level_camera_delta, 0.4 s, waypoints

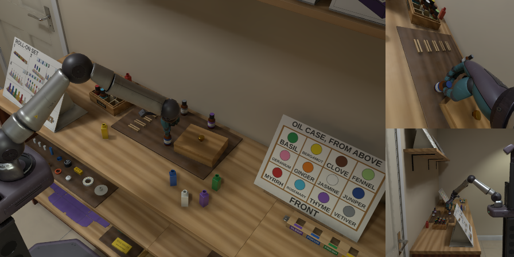R -90 1121 1227, 1 100 0, -5 0 100, 17, tips 15 29 124, 24 60 125, 6 61 126, -10 40 66, -21 39 60. Base. Camera 1207, 1 67 74, 100 -2 0

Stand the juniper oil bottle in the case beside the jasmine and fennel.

R498478503500500500484t500510498i499496498m499494498r500500495l501501496 B500500500
